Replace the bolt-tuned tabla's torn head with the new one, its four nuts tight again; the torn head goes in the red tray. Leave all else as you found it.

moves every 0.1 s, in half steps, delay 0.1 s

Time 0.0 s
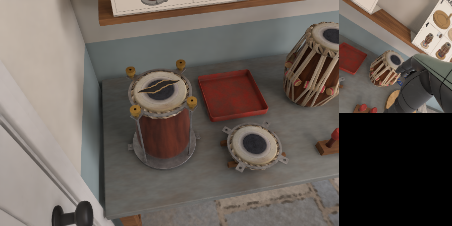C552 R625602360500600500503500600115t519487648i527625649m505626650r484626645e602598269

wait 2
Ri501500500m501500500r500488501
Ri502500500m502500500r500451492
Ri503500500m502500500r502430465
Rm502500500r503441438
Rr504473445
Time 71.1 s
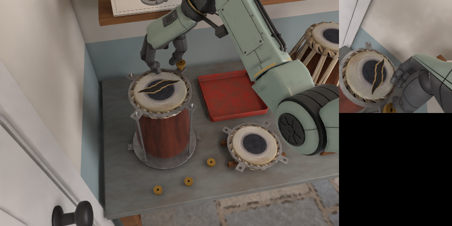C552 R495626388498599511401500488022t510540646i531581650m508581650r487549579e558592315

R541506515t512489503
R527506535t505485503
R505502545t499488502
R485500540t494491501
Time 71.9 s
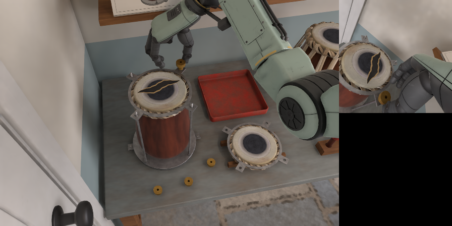C552 R496626395499599510401500489048t518515650i531581650m508581650r487549579e558588320

R493500456t504520498
R514500457t513518499
R533504472495502498500t516508500
R544504497493502499500t512499501
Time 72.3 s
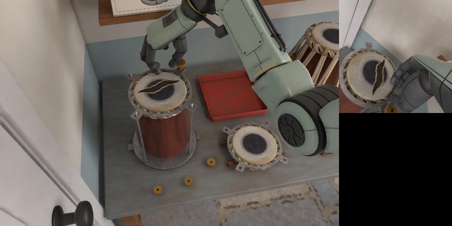C552 R494626388499599510401500488023t512540646i531581650m508581650r487549579e558592315

R540502529490502498500t506496501
R528502546490502498500t501493502
R522498534490500498500t496491503
R518496513493500499500t491491503
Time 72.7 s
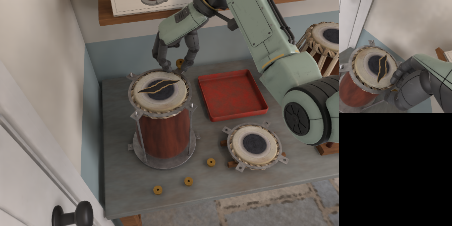C552 R503626391500600503401500489026t533536648i531581650m508581650r487549579e560590318

R508496503496500500500t489496501
Rt493498500
Rt496500499
hold
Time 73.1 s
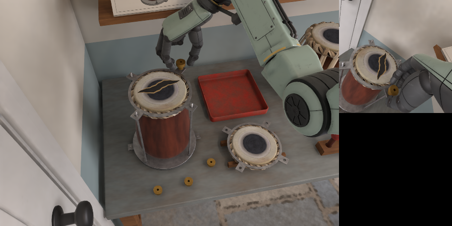C552 R505626392500600500401500489032t519531649i531581650m508581650r487549579e561588321

hold
hold
R495502487503500501500
R489504479507500501500
